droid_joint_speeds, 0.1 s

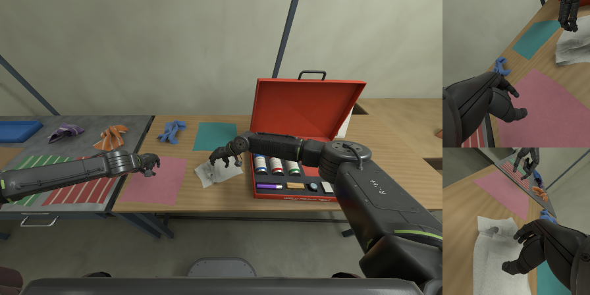R joints 71 23 -98 77 94 -36 -29, 532 9 59, 0 1 -100, 26 97 1, 50, tips 13 8 104, 18 71 105, 3 71 106, -11 71 102, -23 73 92. L joints 82 71 -112 118 37 -42 63, 476 281 102, 0 0 -100, -99 16 0, 15, tips 13 -20 105, 12 -59 106, 5 -37 62, -8 -34 56, -18 -33 50. Torso joints 775. Base. Head 0 49. Camera 132 2 642, 66 0 -75, 0 -100 0

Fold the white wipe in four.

[0.12, 0.10, -0.24, 0.18, -0.62, 0.26, 1.14, 0.38, 0.000, 0.000, 0.000, 0.000, 0.000, 0.000, 0.000, 0.000, 0.000, 0.000, 0.000, 0.000, 0.000, 0.000, 0.000, -0.02, -0.01, 0.00, -0.01, -0.03, 0.01, 0.02, 0.81, 0.000, 0.000, 0.000, 0.000, 0.000, 0.000, 0.000, 0.000, 0.000, 0.000, 0.000, 0.000, 0.000, 0.000, 0.000, 0.009, 0.000, 0.000, 0.00, 0.00, 0.00]
